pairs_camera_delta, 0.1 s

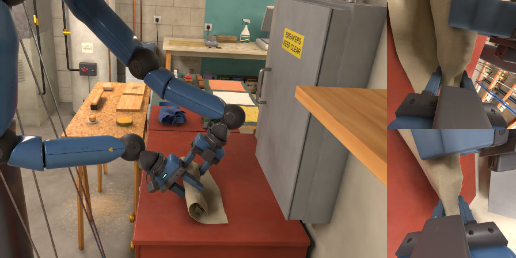R 2 179 1004, 76 58 30, 65 -71 -27, 34. L -11 135 1102, -57 76 31, -82 -50 -27, 45. Base. Camera 1530, 6 -91 -40

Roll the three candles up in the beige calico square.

R: position x=-5 y=-5 z=-2 rotation rx=+0.0 ry=-0.2 rz=+0.5 grip=+19 | L: position x=-1 y=+0 z=+0 rotation rx=-0.1 ry=+0.2 rz=+0.1 grip=-7 | base forward=+0 left=+0 turn_left=+0.0
